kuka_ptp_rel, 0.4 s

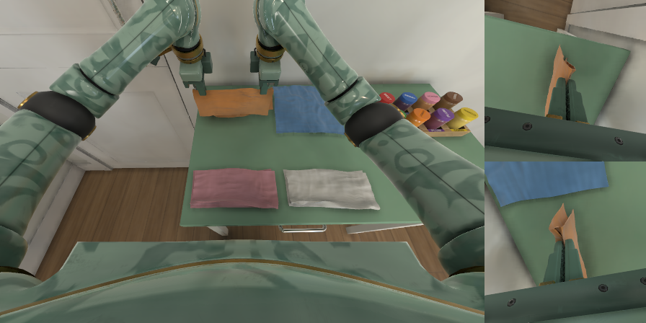R joints 75 8 -48 82 104 -147 19, 588 -65 952, 21 0 -98, -98 -1 -21, 3. L joints 80 22 -58 89 108 -133 14, 584 121 951, 21 0 -98, 98 2 21, 2. Torso joints 268. Base. Head 0 62. Camera 160 0 1284, 47 0 -88, 0 -100 0

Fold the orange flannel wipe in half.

R: PTP_REL {A1 -0.47, A2 1.86, A3 -1.91, A4 3.48, A5 0.16, A6 1.57, A7 1.26}
R: GRIP(2.0)
L: PTP_REL {A1 -1.19, A2 1.28, A3 -0.27, A4 3.76, A5 -1.35, A6 0.70, A7 1.46}
L: GRIP(2.6)
